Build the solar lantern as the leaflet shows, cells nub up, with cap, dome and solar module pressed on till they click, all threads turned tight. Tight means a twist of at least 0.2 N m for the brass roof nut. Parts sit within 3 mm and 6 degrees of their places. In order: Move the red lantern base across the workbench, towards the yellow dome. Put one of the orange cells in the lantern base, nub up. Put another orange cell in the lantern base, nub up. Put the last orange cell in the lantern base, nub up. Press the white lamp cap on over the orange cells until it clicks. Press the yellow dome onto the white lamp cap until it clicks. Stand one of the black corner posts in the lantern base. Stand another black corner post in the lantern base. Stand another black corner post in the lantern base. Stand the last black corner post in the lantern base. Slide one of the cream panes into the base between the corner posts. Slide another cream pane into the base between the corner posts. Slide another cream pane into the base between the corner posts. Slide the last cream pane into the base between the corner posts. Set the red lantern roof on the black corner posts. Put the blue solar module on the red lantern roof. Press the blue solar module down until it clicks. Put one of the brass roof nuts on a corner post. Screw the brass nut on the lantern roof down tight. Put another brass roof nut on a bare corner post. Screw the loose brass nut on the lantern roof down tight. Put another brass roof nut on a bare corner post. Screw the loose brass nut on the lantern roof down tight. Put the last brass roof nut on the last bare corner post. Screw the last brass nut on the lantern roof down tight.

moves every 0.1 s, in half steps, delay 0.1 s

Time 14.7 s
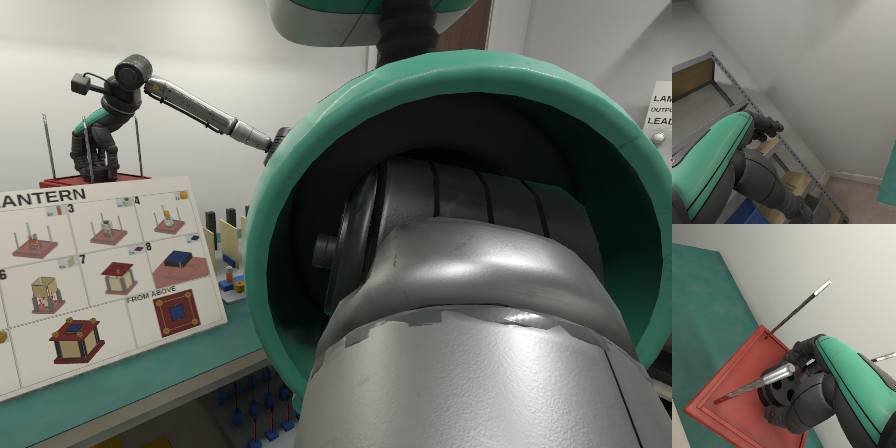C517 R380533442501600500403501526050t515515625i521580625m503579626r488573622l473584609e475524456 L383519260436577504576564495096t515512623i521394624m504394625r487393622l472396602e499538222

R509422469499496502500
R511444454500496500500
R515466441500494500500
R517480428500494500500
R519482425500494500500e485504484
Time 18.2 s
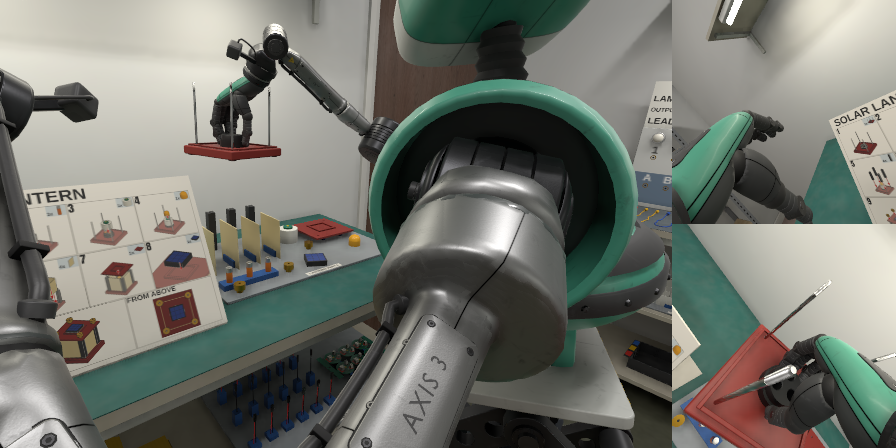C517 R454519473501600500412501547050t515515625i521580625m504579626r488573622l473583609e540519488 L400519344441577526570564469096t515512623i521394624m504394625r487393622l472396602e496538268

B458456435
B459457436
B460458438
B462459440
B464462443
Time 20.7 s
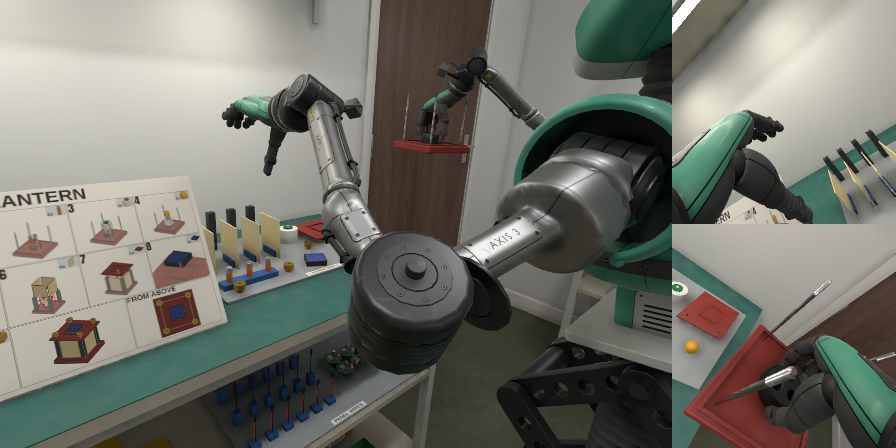C517 R567519525500600500441501581050t514515625i521580625m504579626r488573622l473583609e651519502 L463519432459577549550564441096t515512623i521394624m504394625r487393622l472396602e517538322

E625505
E645506
E656506
E656506
E646505
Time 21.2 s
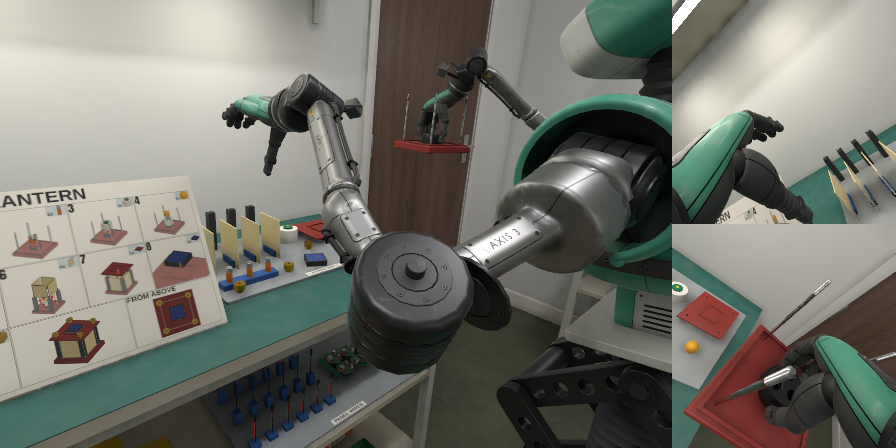C517 R567519525500600500441501581050t514515625i521580625m504579626r488573622l473583609e651519502 L463519432458577549550564441096t515512623i521394624m504394625r487393622l472396602e517538322

E625505
Rt504538489i499477496m501485496l500499500 E595504
E560502
hold
hold
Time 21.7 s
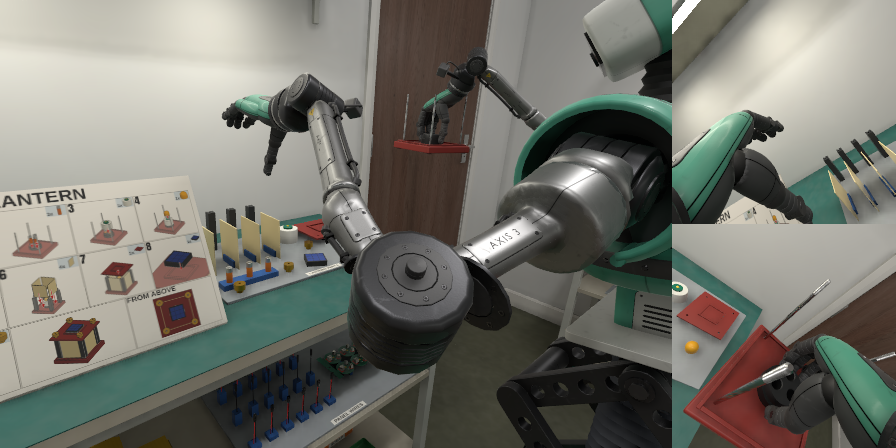C517 R567519525500600500441501581050t515515625i521580626m504579626r488573622l473582609e651519502 L463519432458577549550564441096t515512623i521394624m504394625r487393622l472396602e517538322

hold
hold
hold
hold
R488514479500498500500
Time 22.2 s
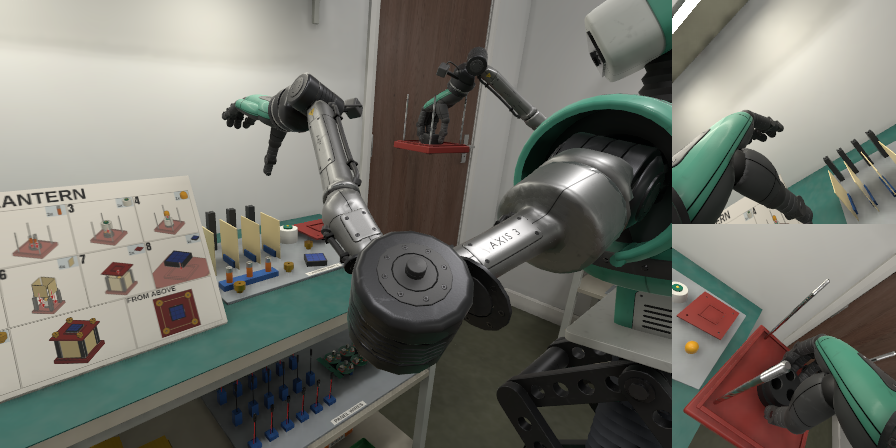C517 R567519525500600500441501581050t515515625i521580626m504579626r488573622l473582609e651519502 L463519432458577549550564441096t515512623i521394624m504394625r487393622l472396602e517538322

R476538461500496500500
R470554451500494500500
R471550452
R471550452500496500500
R471550452500496500500
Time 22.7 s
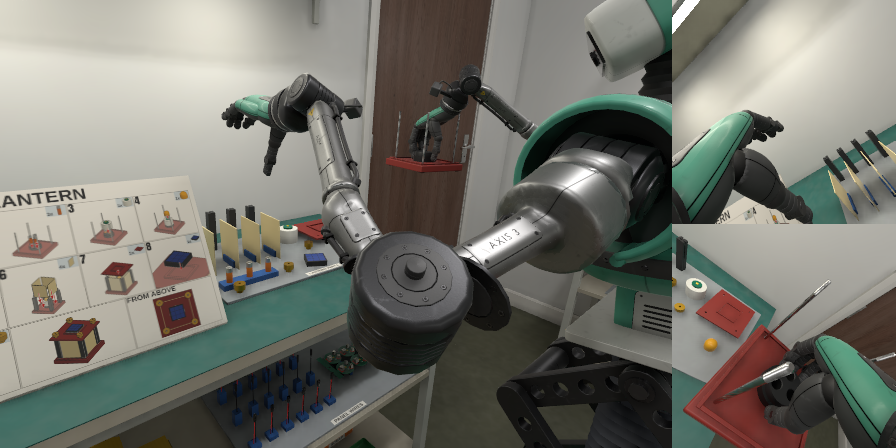C517 R560533514500600499438501578050t515515625i521580626m504579626r488573622l473582609e649526502 L463519432459577549550564441096t515512623i521394624m504394625r487393622l472396602e517538322

R471550452500494500500
R471550452501494502500e485534491
R471550452501496502500
R471550452500496500500
R472550454500496500500
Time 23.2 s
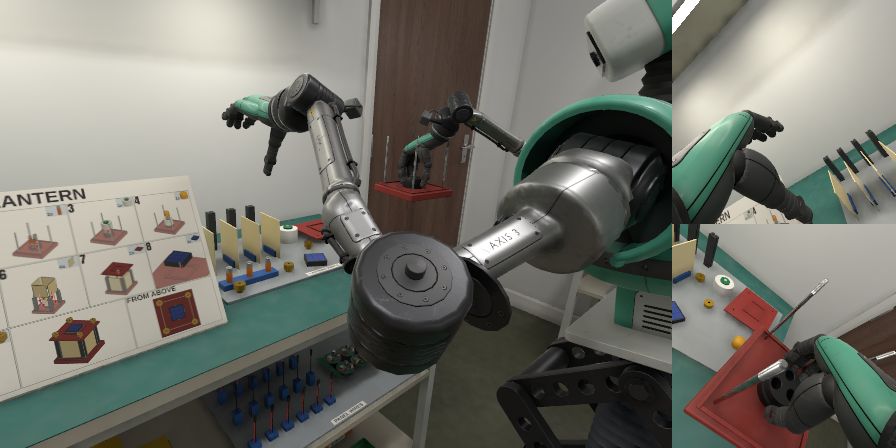C517 R551549502500600500435500576050t515515625i521580626m504579626r488573622l473582609e645534499 L463519432459577549550564441096t515512623i521394624m504394625r487393622l472396602e517538322

R472550454500494500500
R471550452
R471548452501496502500
R471550452501496502500
R472550454501494502500
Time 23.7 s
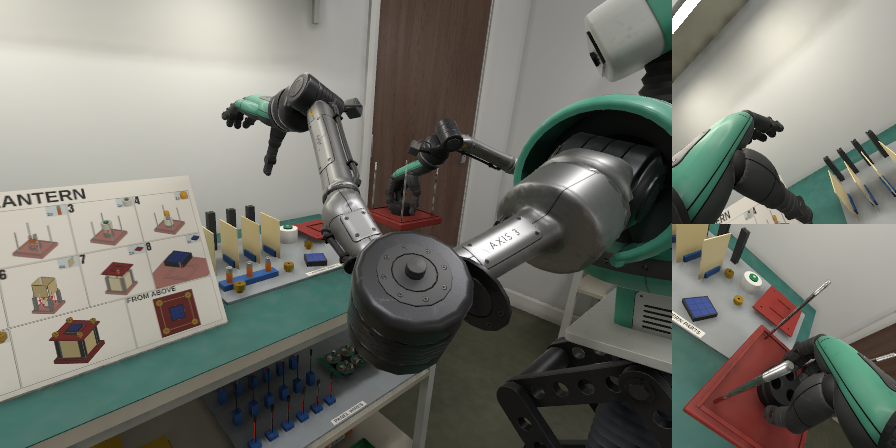C517 R544563492500600500432500573050t516515625i521580626m504579626r488573622l473582609e641539497 L463519432458577549550564441096t515512623i521394624m504394625r487393622l472396602e517538322

R472550454500494500500e477530479
R472550454500496500500
R471550452500496500500
R472550454501496502500
R472550454501494502500t502538488l500499500
